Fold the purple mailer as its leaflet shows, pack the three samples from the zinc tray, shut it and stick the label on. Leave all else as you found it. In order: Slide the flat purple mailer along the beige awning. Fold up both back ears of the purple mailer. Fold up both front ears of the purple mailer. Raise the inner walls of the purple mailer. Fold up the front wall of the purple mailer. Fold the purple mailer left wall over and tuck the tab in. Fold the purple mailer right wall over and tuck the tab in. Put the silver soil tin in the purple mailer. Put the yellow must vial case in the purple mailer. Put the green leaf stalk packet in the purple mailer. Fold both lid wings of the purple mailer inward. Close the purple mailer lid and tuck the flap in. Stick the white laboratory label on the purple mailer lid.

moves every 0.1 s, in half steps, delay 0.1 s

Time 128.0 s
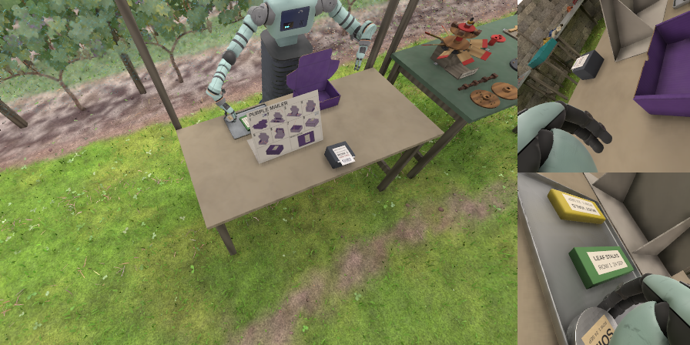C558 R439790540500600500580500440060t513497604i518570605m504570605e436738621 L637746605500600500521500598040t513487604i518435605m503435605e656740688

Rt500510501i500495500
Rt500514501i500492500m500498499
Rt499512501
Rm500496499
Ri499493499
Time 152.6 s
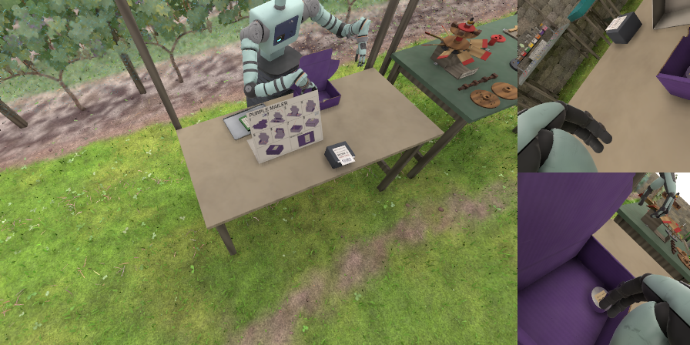C558 R556762561496599510590500545064t513501604i518577605m503577605e474744551 L641746613500600500482500598040t513487604i518435605m503435605e627740698

R369490454510492508500e394466500
R370492456511490506500e399462507
R368496457510490506500e403462515
R368502459505490505500
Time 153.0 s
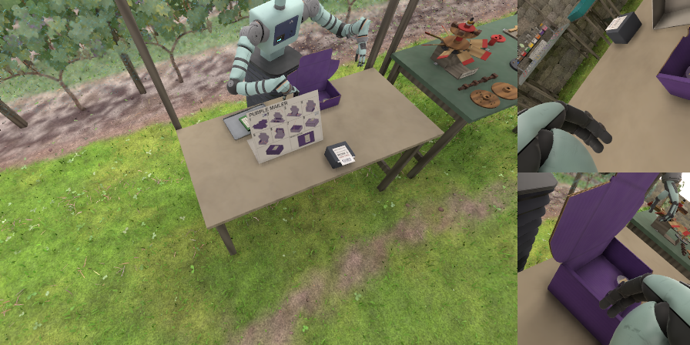C558 R528760551491598516587499550064t513501604i518577605m503577605e450738552 L641746613500600500482500598040t513487604i518435605m503435605e627740698

R367508461502490502500
R367512463500490502500e420468538
R376512467500490502500e436472536
R389512471500490502500e449472529
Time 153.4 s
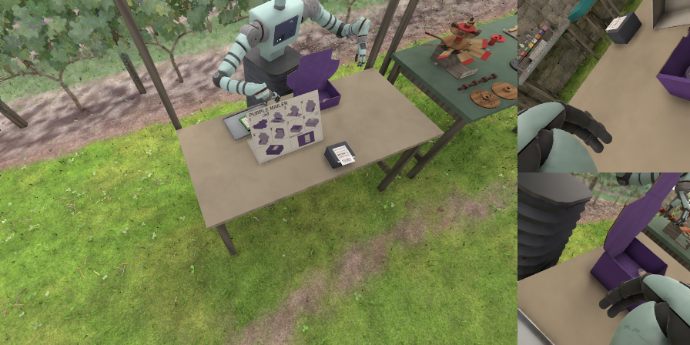C558 R500762542489598517583499556064t513501604i518577605m503577605e430730558 L641746613500600500482500598040t513487604i518435605m503435605e627740697

R409510477500492502500e464476522
R433506482
R459502490500498502500
R481500498
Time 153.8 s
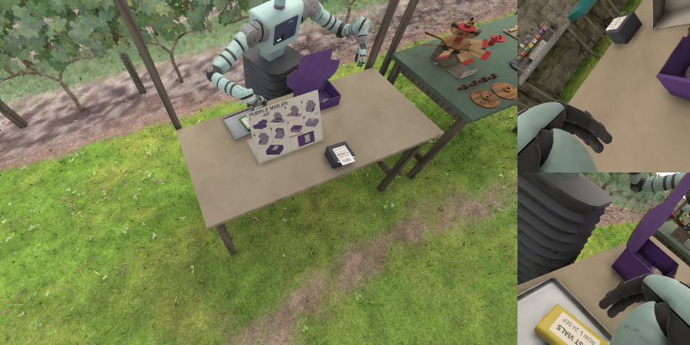C558 R483764536488598517580499560064t513501604i518577605m503577605e421725564 L641746613500600500482500598040t513487604i518435605m503435605e627740697

hold
hold
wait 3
R501498504
hold
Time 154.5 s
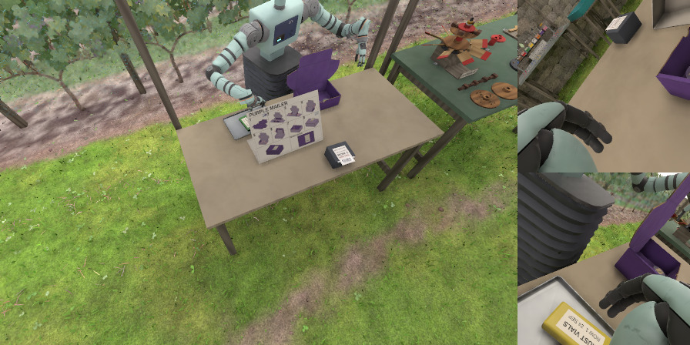C558 R481765536488598517580500560064t513501604i518577605m503577605e420725564 L641746613500600500482500598040t513487604i518435605m503435605e627740697

hold
hold
R510510506
R522524509
R534538513
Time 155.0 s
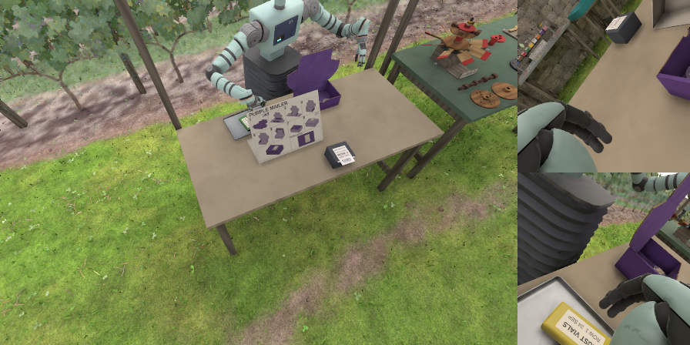C558 R482766537488598517580500560064t513501604i518577605m503577605e420726565 L641746613500600500482500598040t513487604i518435605m503435605e627740697

R542552515
R542560514
R534562513e535558511
R519556510
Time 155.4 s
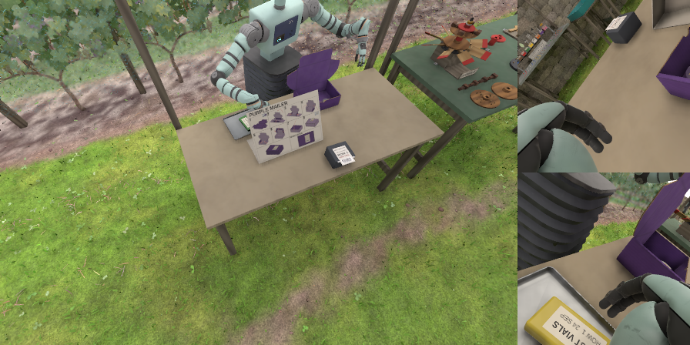C558 R491777539487598517580500560064t513501604i518577605m503577605e427735565 L641746613500600500482500598040t513487604i518435605m503435605e627740697

R505548505
R500534502
R500520502
R498508502498500500500
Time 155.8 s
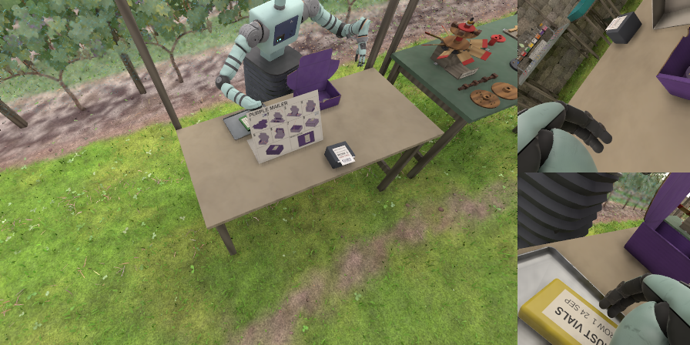C558 R493789540488598517580499560064t513501604i518577605m503577605e431743568 L641746613500600500482500598040t513487604i518435605m503435605e627740697

hold
hold
R498498500t500504500i500497500m500497500
R500496500t500506500i500494500m500495500
Rt500506500
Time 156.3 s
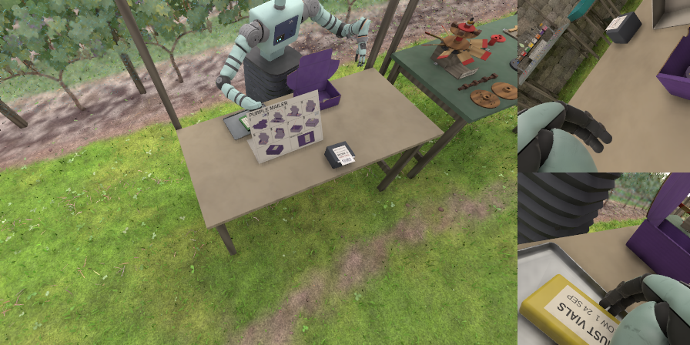C558 R493790540488598517580500560063t513501604i518577605m503577605e431744568 L641746613500600500482500598040t513487604i518435605m503435605e627740697

Rt500506500i500494500m500495500
Rt500506500i500495500m500495500
R498494502i500495500m500495500
R498476502t499500500i499500500m500495500
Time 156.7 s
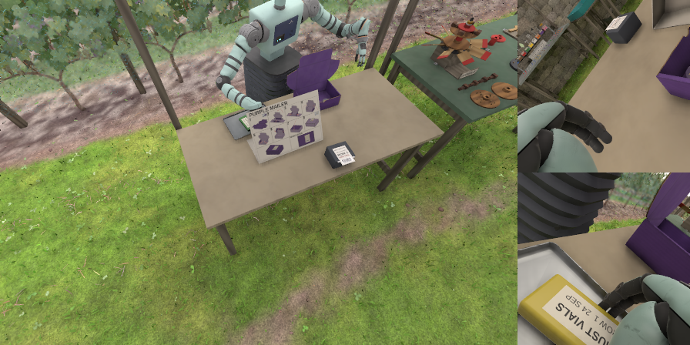C558 R494790540487598517580500560050t513508604i518570605m503571605e431744568 L641746613500600500482500598040t513487604i518435605m503435605e627740697

R503454503t500503500i500498500m500499500
R516428507t500508500i500496500
R537410510500502500500t501513499i500493499m500499499e503464467
R572418521500508500500t501513499m500497499e527482464
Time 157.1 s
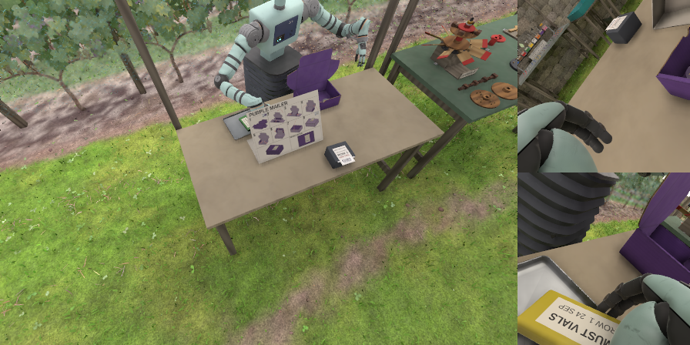C558 R495781541488598516580500560049t513508604i518569605m503570605e429739565 L641746613500600500482500598040t513487604i518435605m503435605e627740697

R604434529502512500500i499492499m500496499e552498458
R618444534502514500500e568506457
R623452537500512498500m500496500e579510458
R622468545500510498500i500492500e589518467
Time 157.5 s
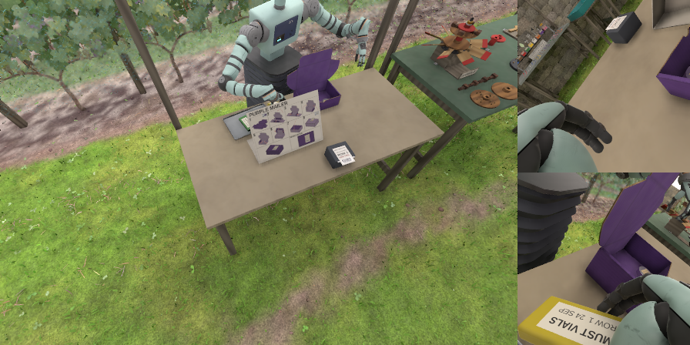C558 R515766546488598517584501554048t513509604i518569605m503570605e439736556 L641746613500600500482500598040t513487604i518435605m503435605e627740697

R620482554502510498500e595526477
R621492560502510498500e601528486
R622498564500510498500e607528495
R620498564500508498500e611526503
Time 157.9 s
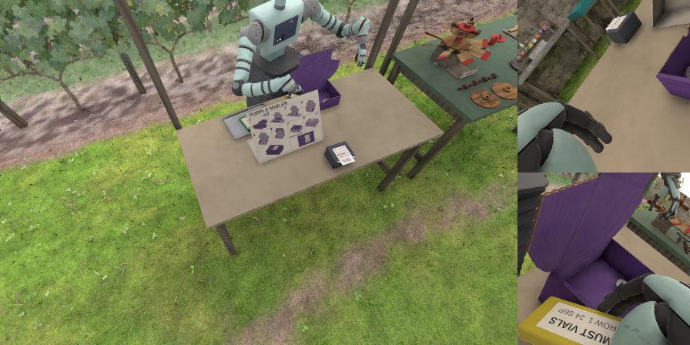C558 R542761558489598519588501548048t513509604i518569605m503570605e460741550 L641746613500600500482500598040t513487604i518435605m503434605e627740697

R620500564500508498500e615520510
R620504562500510498500e613516521
R613514560499510496500e605516531
R581550544e571532544
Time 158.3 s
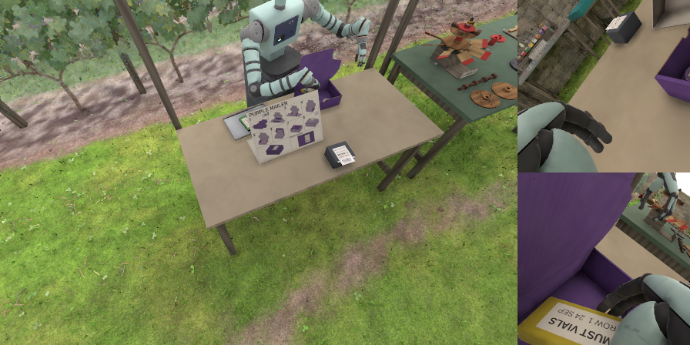C558 R568762571490598519591501542048t513509604i518569605m503570605e484744552 L641746613500600500482500598040t513487604i518435605m503435605e627740697

R544586525500502498500
R517588513
R503574503
R498558500
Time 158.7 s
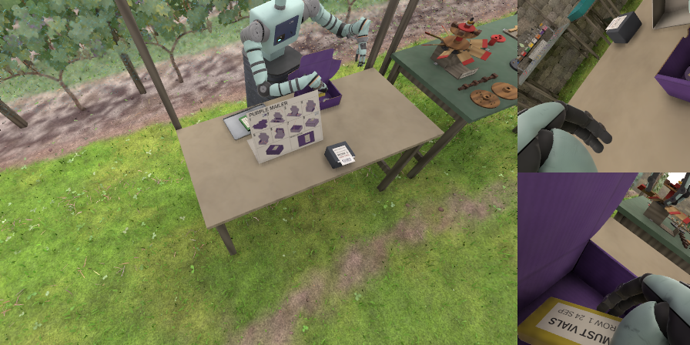C558 R581777578491598520592500540048t513509604i518569605m503570605e493751561 L641746614500600500482500598040t513487604i518435605m503435605e627740698

R496546501
R497534503
R498522500
R498510500
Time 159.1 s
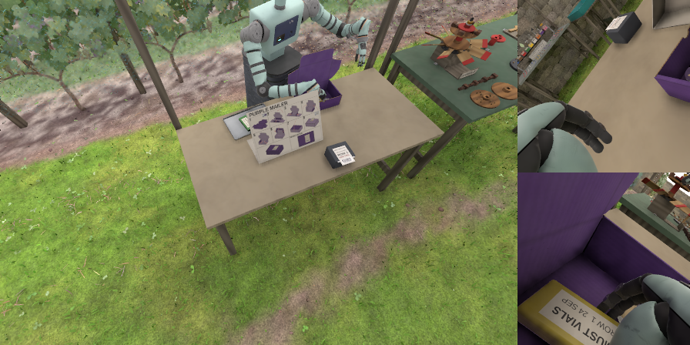C558 R580788578492598519592500540048t513509604i518569605m503570605e492755566 L641746614500600500482500598040t513487604i518435605m503435605e627740698

hold
hold
hold
Rt500509500i500494500m500497500
Rt500503500i500498500m500499500
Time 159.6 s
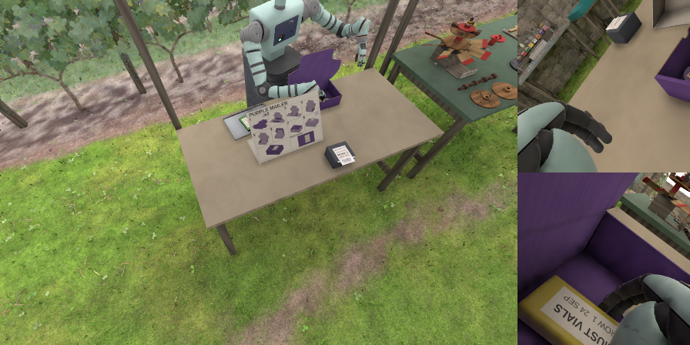C558 R581789578492598519592500540048t513509604i518569605m503570605e492756566 L641746614500600500482500598040t513487604i518435605m503435605e627740697

Rt500499500i500501500m500501500
Rt500499500i500502500m500502500
Rt500498500i500502500m500502500
Rt500498500i500503500m500503500
Rt500497500i500503500m500503500
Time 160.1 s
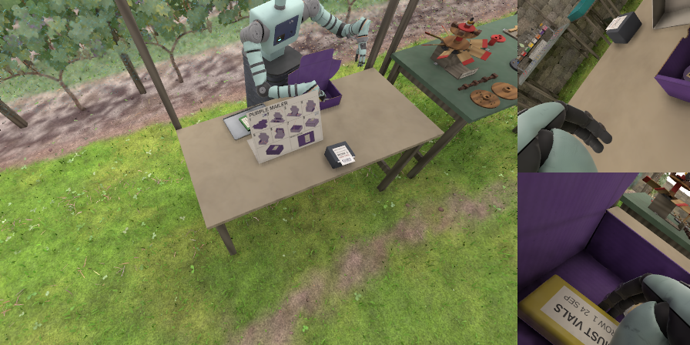C558 R581790578492598519592500540052t513507605i518571605m503571605e492756566 L641746614500600500482500598040t513487604i518435605m503435605e627740697

hold
R498492500
R503468503
R507438505e515482484
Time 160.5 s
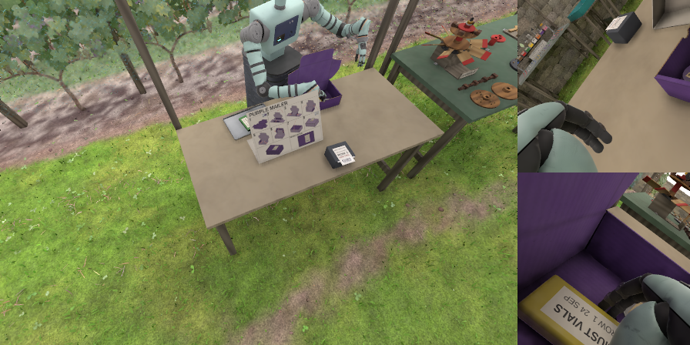C558 R581789578492598519592500540057t513504605i518574605m503574605e492756566 L641746614500600500482500598040t513487604i518435605m503435605e627740698

R500402500e514468470
R482384492e502456453
R441408472500498500500e461462451
R400446452500496500500e419476458
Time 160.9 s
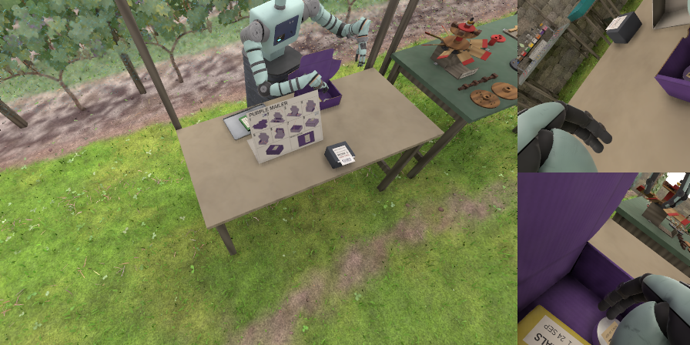C558 R580771578492598519592500539057t513504605i518574605m503574605e494749559 L641746614500600500482500598040t513487604i518435605m503435605e627740698

R379472442502496500500e395484469
R374486439502496502500e387484479
R374490439500494502500e387478488
R374490439500494502500e389472497
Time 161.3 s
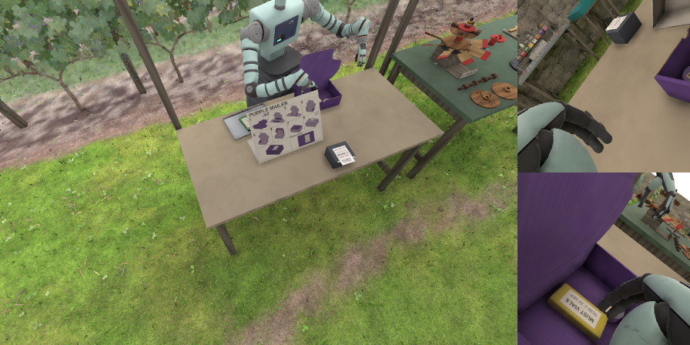C558 R557763566492598519591499542057t513504605i518574605m503574605e472745552 L641746613500600500482500598040t513487604i518435605m503435605e627740698

R374490439500494502500e391468505
R372490439e396462512
R373490441500496502500e403460517
R373492443500494502500e412458521
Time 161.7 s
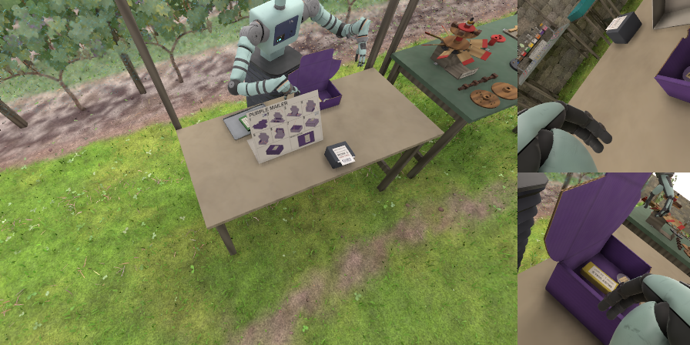C558 R530761552491598518589500545057t513504605i518574605m503574605e448739553 L641746613500600500482500598040t513487604i518435605m503435605e627740698

R370498446500494502500e418460528
R367504453500494502500e424464535
R366508457500494502500e432466535
R366508459500494502500e444466533
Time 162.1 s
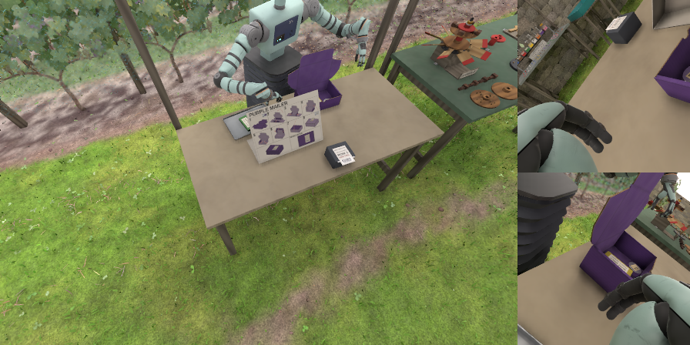C558 R502761540491598518588499548057t513504605i518574605m503574605e429731560 L641746613500600500482500598040t513487604i518435605m503435605e627740697

R366508459500494502500e453468530
R368508459498494502500
R380508464498494502500
R397506469
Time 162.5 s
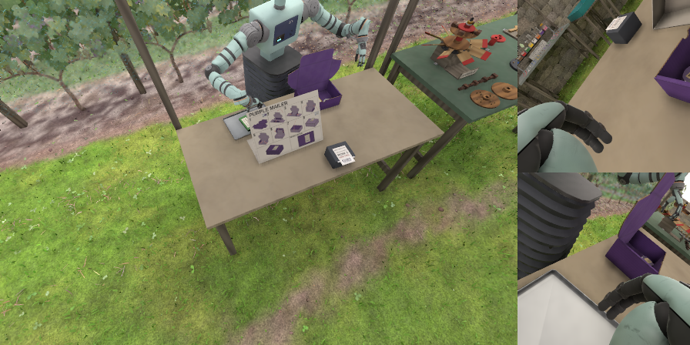C558 R474763530490598518586499552057t513504605i518574605m503574605e418724566 L641746613500600500482500598040t513487604i518435605m503435605e627740697

R422504478500496502500
R446502485
R470500492
R490498500498500502500
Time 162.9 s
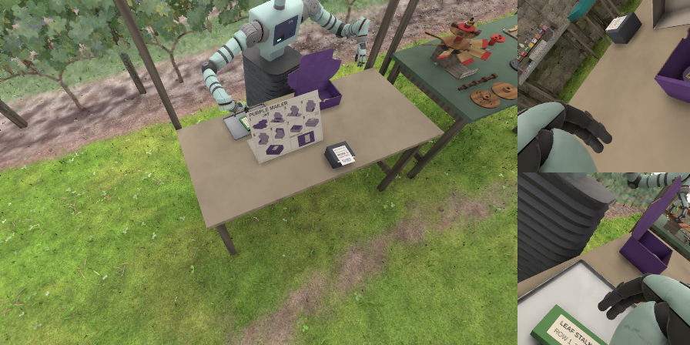C558 R456765524490598518584499554057t513504605i518574605m503574605e415719568 L641746613500600500482500598040t513487604i518435605m503435605e627740697

hold
hold
R510510506t500497500i500503500m500503500
R520524508t500494500i500506500m500506500
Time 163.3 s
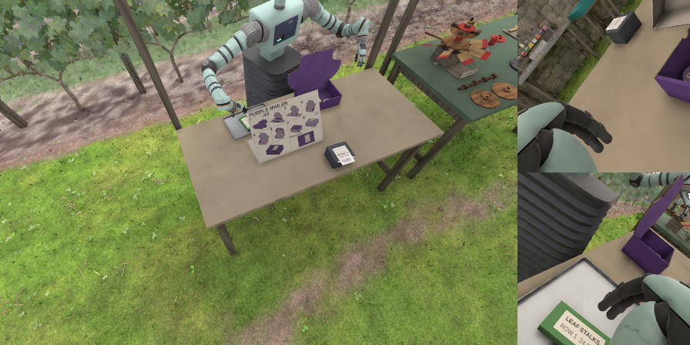C558 R455765524489598517584500554057t513504605i518574605m503574605e415719568 L641746613500600500482500598040t513487604i518435605m503435605e627740697

R533540511e518546500
R542552515
R540558514
R533560511
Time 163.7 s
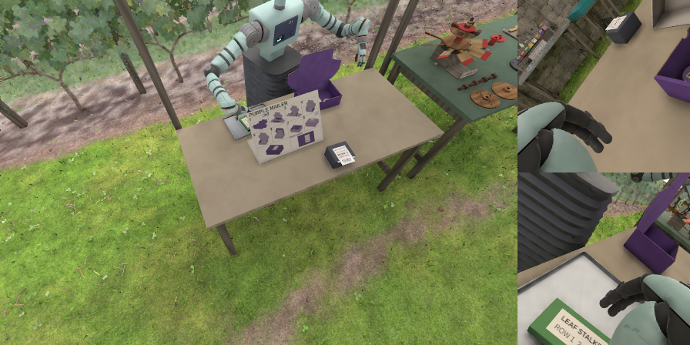C558 R462774526489598518584500554068t513499605i518579606m503580605e418728568 L641746613500600500482500598040t513487604i518435605m503435605e627740697

R520556508
R508548507
R501534504
R498520502
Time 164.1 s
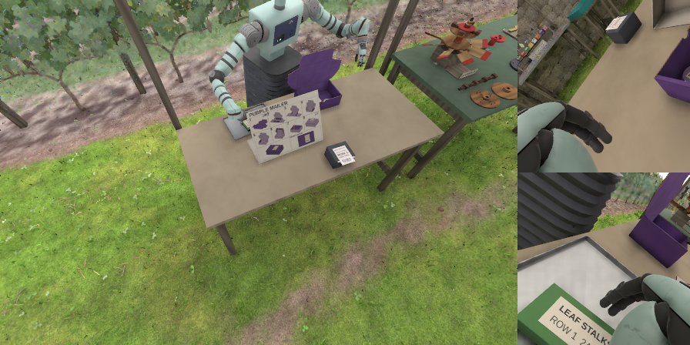C558 R467787528489598518584500554069t513498604i518579606m503580605e423737570 L641746613500600500482500598040t513487604i518435605m503435605e627740697

R500508502
R500500502
hold
hold
